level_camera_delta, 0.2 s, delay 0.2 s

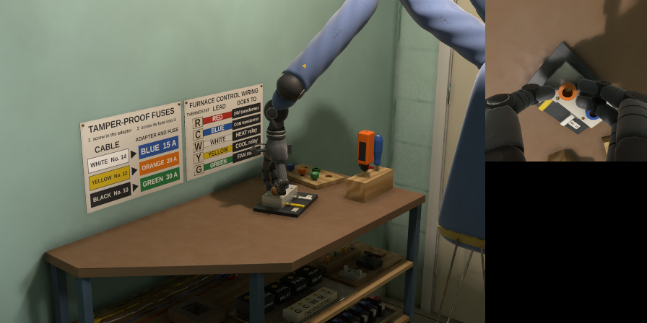R 99 751 2146, 0 100 0, -27 0 96, 34, tips 0 -29 159, 15 28 161, -15 27 160. Camera 808, 0 29 96, 100 1 0

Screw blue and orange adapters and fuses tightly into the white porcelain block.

R501501500500501500490t500505500i500494500m500495500
